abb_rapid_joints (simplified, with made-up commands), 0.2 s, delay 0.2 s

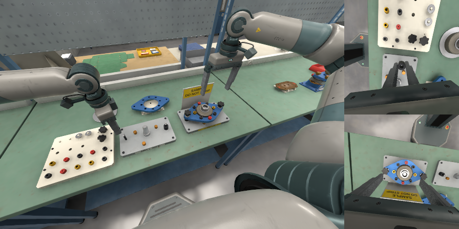R joints 115 65 -99 116 -75 98 -129, 500 -378 195, 0 0 -100, 0 100 0, 128. L joints 99 33 -96 121 96 -85 11, 499 114 91, 0 0 -100, 97 26 0, 25. Torso joints 675. Base. Camera 130 -28 528, 63 -22 -74, -33 -95 0
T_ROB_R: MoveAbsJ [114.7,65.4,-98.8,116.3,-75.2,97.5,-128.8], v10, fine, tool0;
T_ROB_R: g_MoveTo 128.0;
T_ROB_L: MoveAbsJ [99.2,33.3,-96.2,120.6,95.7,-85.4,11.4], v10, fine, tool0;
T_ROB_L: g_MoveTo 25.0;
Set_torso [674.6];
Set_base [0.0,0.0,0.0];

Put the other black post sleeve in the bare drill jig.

T_ROB_R: MoveAbsJ [114.6,65.4,-98.8,116.4,-75.2,97.5,-128.8], v10, fine, tool0;
T_ROB_L: MoveAbsJ [98.7,31.4,-96.5,120.5,95.3,-84.3,13.2], v40, fine, tool0;
T_ROB_L: g_MoveTo 0.0;
Set_base [0.0,-0.1,0.0];
